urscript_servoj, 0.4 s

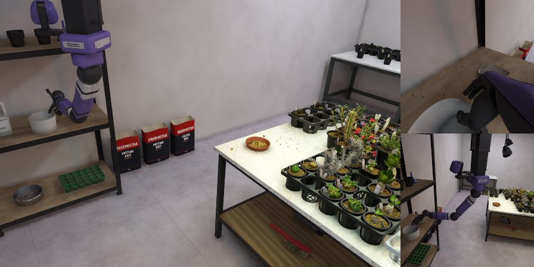R joints 31 31 69 16 -55 69, 601 -390 50, 71 11 -69, -11 -96 -27, 36, tips 15 22 122, 21 73 123, 4 73 123, -13 73 119, -28 74 108. Torso joints 171. Base. Camera -886 1313 941, 22 -86 -46, -97 -25 2
servoj([0.5391, 0.5334, 1.2124, 0.2849, -0.9647, 1.2019])
rq_move(157)
set_thumb([0.015, 0.022, 0.122])
set_index([0.021, 0.073, 0.123])
set_middle([0.004, 0.073, 0.123])
set_ring([-0.013, 0.073, 0.119])
set_little([-0.028, 0.074, 0.108])
set_torso([0.171])
set_base([0.000, 0.000, 0.0000])

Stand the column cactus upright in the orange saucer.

servoj([0.4742, 0.3878, 1.5728, 0.3501, -1.1027, 1.0660])
rq_move(92)
set_thumb([0.015, 0.010, 0.122])
set_index([0.021, 0.085, 0.123])
set_middle([0.004, 0.086, 0.123])
set_ring([-0.013, 0.085, 0.119])
set_little([-0.028, 0.084, 0.106])
set_base([0.000, 0.000, 0.0002])
